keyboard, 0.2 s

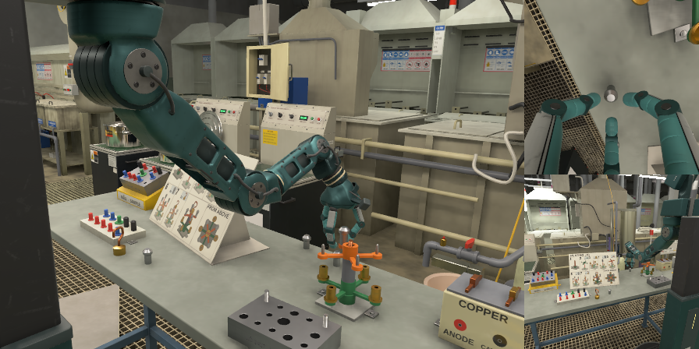R 200 416 1011, 0 100 -1, -100 0 2, 37, tips 0 -27 153, 23 14 152, -23 13 153. Base. Camera 491, 0 24 97, 100 -1 0

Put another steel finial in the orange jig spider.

> f14
